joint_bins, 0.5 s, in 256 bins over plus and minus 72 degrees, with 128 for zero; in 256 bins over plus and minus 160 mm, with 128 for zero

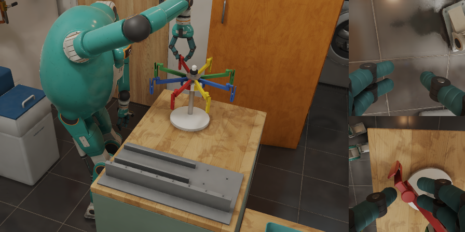R joints 124 59 -85 100 -65 93 -103, 440 -122 1132, 4 -4 -100, 98 -19 5, 23, tips 0 -20 145, 12 20 146, -12 19 147. L joints 17 39 -89 57 -148 18 -48, 67 331 372, -7 -6 -100, -36 -93 9, 30, tips 0 24 146, 12 -23 147, -12 -23 147. Torso joints 470. Base. Camera 483 -1542 1829, -4 81 -58, 100 8 5

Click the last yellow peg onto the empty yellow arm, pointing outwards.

131 138 129 123 134 128 124 82 128 118 128 128 138 128 128 139 128 128 128 129 129 127 129 128 62 128 128 128 128 128 128 128 128 128 127 128 128 128
